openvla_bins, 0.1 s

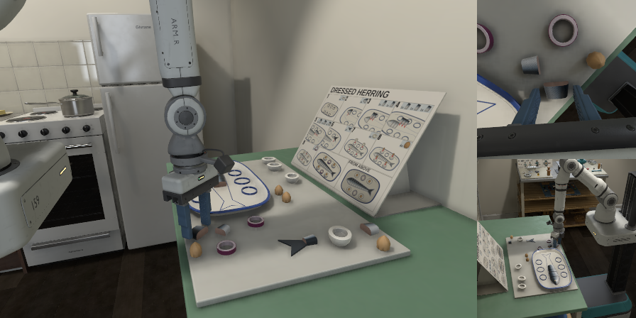R -84 134 585, 5 95 30, -53 28 -80, 48. Camera 327, -4 -96 -29

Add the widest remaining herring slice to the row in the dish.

128 129 128 128 128 128 73
